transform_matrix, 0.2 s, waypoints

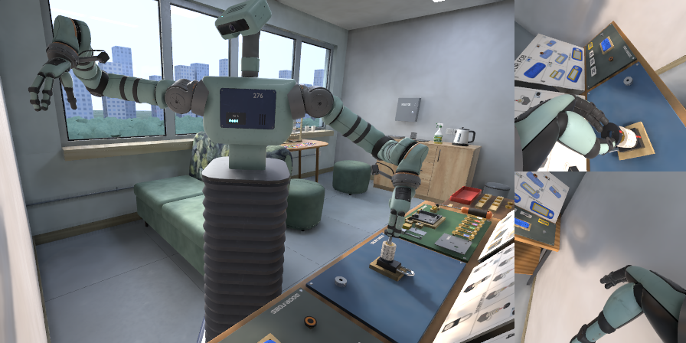R 358 -431 399, 0 0 -100, 100 0 0, 81, tips 13 -10 103, 18 89 104, 3 90 105. L 358 401 117, -13 5 -99, -91 38 13, 18, tips 12 -23 104, 20 -55 105, 6 -53 105. Base. Camera 989 58 421, -97 -2 -25, -3 100 4
right matrix: 0.000 1.000 0.001 0.358 1.000 0.000 0.002 -0.431 0.002 0.001 -1.000 0.399; gripper: 0.081; thumb: 0.013 -0.010 0.103; index: 0.018 0.089 0.104; middle: 0.003 0.090 0.105
left matrix: -0.384 -0.915 -0.126 0.358 -0.923 0.381 0.049 0.401 0.003 0.135 -0.991 0.117; gripper: 0.018; thumb: 0.012 -0.023 0.104; index: 0.020 -0.055 0.105; middle: 0.006 -0.053 0.105
base: 0.000 0.000 0.000

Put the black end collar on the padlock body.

right matrix: 0.000 1.000 0.000 0.358 1.000 0.000 0.003 -0.431 0.003 0.000 -1.000 0.399
left matrix: -0.344 -0.922 -0.176 0.360 -0.939 0.339 0.058 0.401 0.006 0.185 -0.983 0.116; gripper: 0.004; thumb: 0.014 -0.034 0.102; index: 0.019 -0.050 0.104; middle: 0.005 -0.049 0.103
